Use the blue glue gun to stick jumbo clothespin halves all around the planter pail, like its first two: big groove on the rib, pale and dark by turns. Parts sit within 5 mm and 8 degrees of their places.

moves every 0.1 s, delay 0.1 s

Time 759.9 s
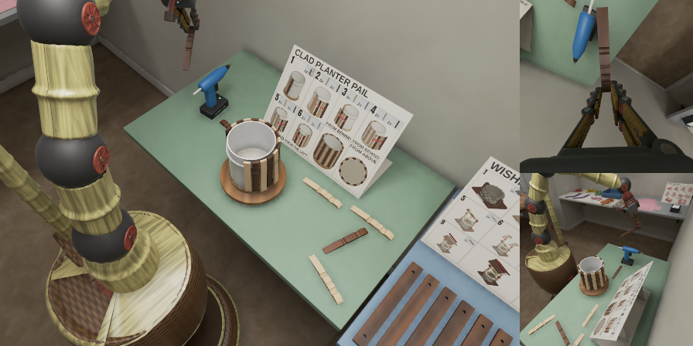C556 R446677507504589545400500509018e425585379

R480511479515479501500
R478519476513482502500
R477527474511484502500
R475531474511485503500
R475533473511485504500
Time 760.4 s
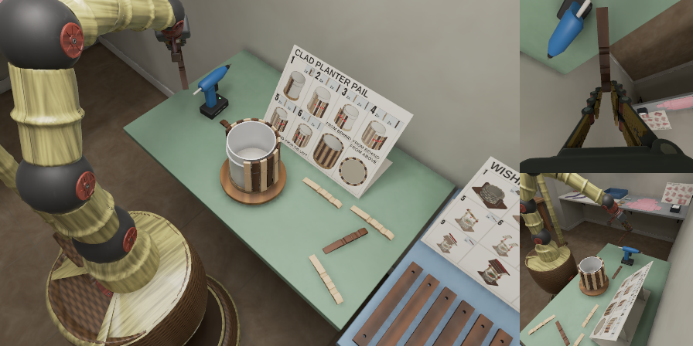C556 R435686496484576564403500476018e423583363

R476534473512486505500
R480531478515488507500
R485529482519491509500
R490527488524494512500
R496525492530497515500
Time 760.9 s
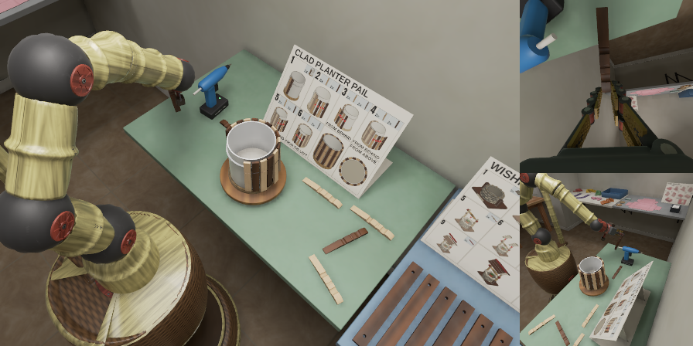C556 R424704485463553576410500456018e424595358

R501521495531500516500
R504515496525501512500
R504508497516501508500
R502502498
R500499498e500512498
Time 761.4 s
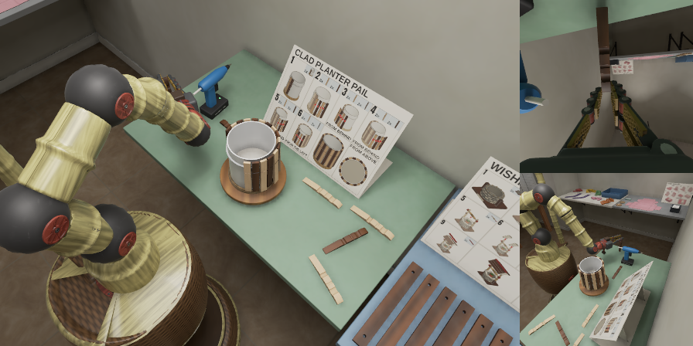C556 R425713483455511589411500455018e431617368

R500497499501500500500
R500498499
hold
hold
R501503497
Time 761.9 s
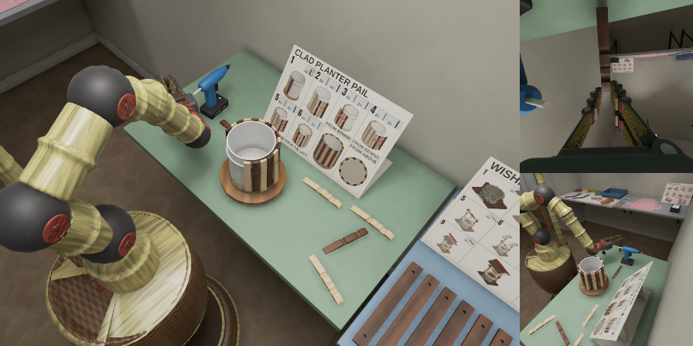C556 R425713483455510589411500455018e432618369

R501507495
R503509492499500500500
R506507488498500499500
R509507481496500498500
R510508476494500497500
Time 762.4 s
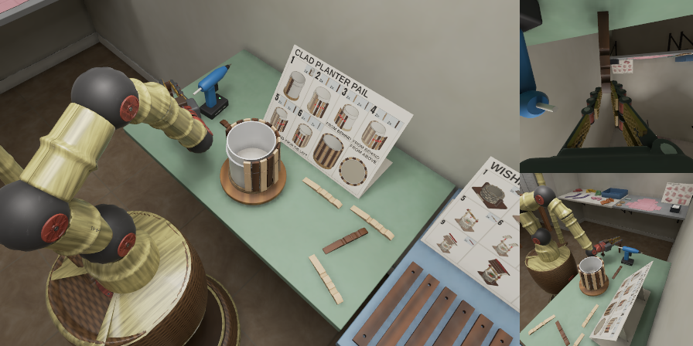C556 R426716481455511589411500455019e433619369

R513510473490500495500
R514512471487500493500e493487476
R513515472484500492500e492488475
R511518474483500492500
R510518479483500491500
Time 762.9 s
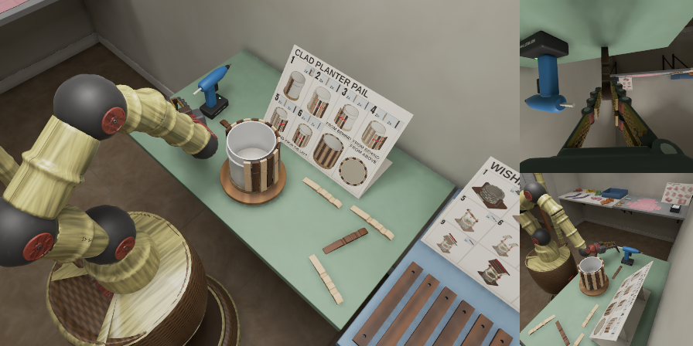C556 R433722466458534584411500455019e431614359

R508519483482500491500
R506517487482500491500
R505516489483500491500
R504516490483500491500
R503515492483500492500
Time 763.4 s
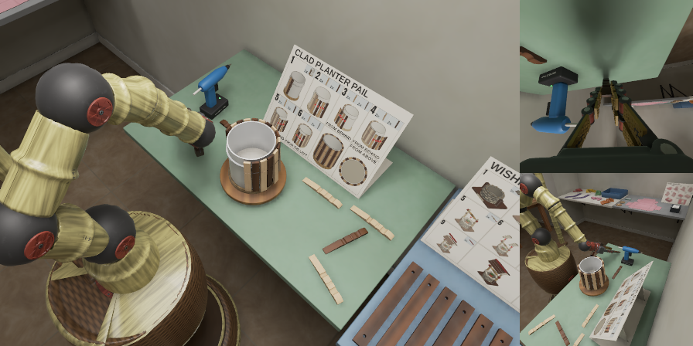C556 R436731459464560571411500455019e429606356

R503513494483500492500
R502513495483500491500
R501511497483500491500
R500510498484500491500
R500509499484500492500
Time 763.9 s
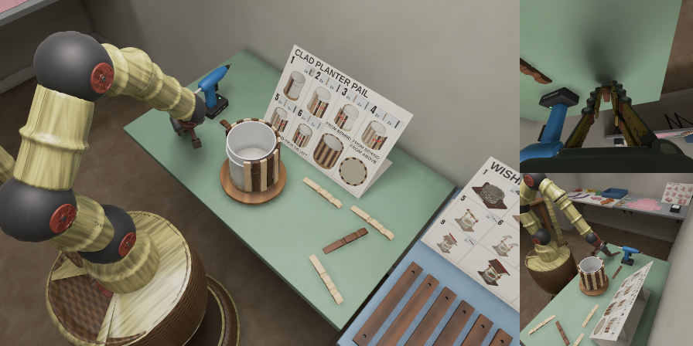C556 R438739457476585547411500455019e429598364

R499508499483500492500
R499507500483500492500
R499506501484500492500
R500505500486500492500
R500503499489500494513
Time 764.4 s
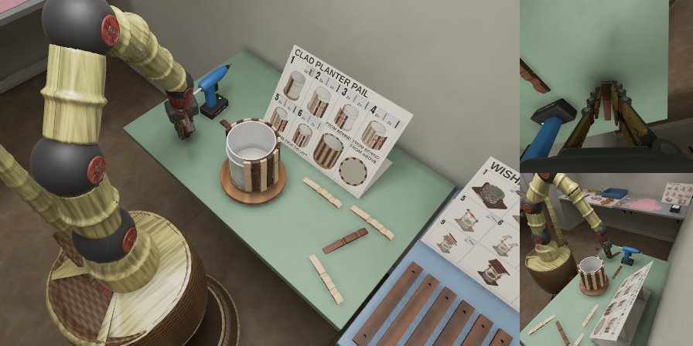C556 R437744458489597521411500455019e429592382

R500501498494500496500
hold
hold
hold
hold
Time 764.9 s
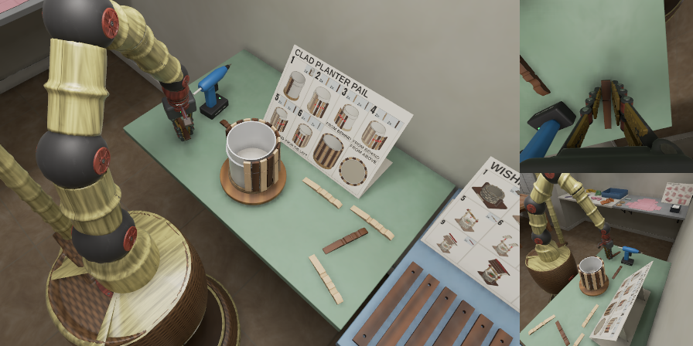C556 R437745457494599513411500455023e428592387

hold
hold
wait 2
R501491498
R499483497498499500540
R492474496493497497540
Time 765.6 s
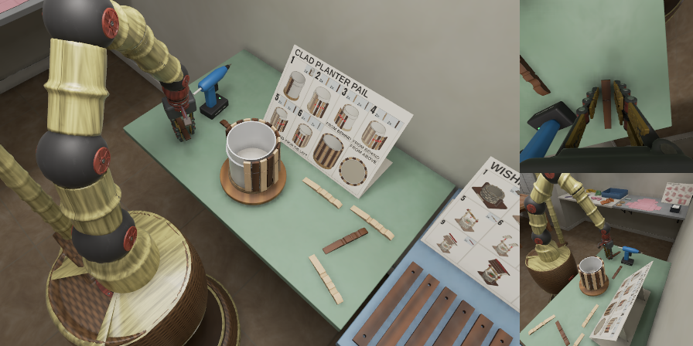C556 R437745457494599513411500455032e428592386

R484469496486494492540
R479470506476490485540
R480473518468487479540
R489479532468486476540
R500482539472487477538
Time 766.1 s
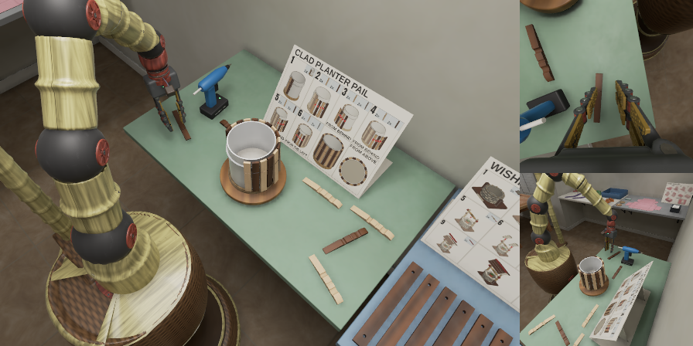C556 R431731458508599488416500445039e418593394

R508484541475489479500
R514484544478490480500
R518486548481490480500
R523488551484491481500
R526490549487492484500
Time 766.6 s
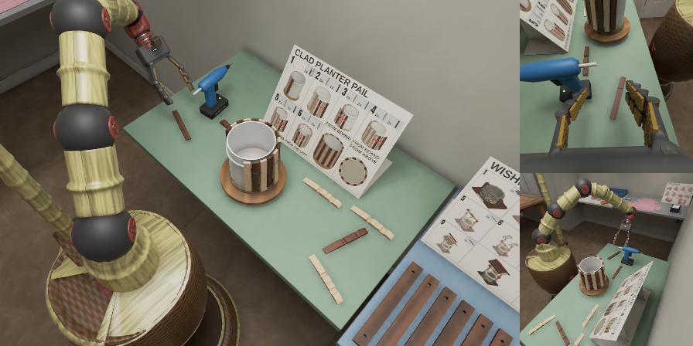C556 R433722480548573452430499429080e408621425

R523492538490494488500
R516494525494496491500
R508496511497497494500
R503497502
hold
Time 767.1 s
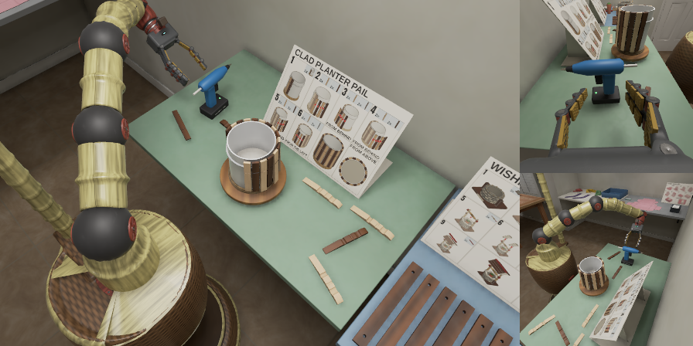C556 R443718501567551445437499422080e406646440

hold
hold
hold
R500499499
R500499498
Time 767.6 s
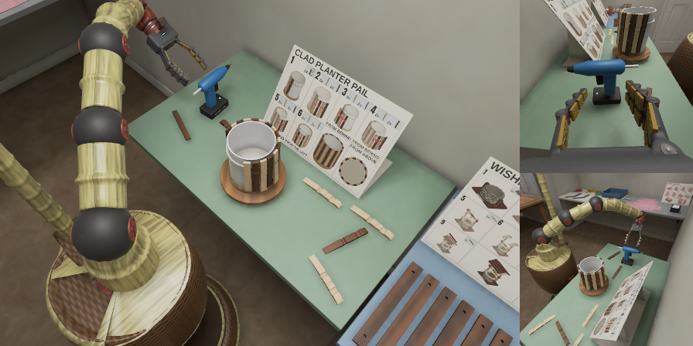C556 R443718501568550446438500422080e406646440

R500499498
hold
hold
R504501495
R508504492501499500500
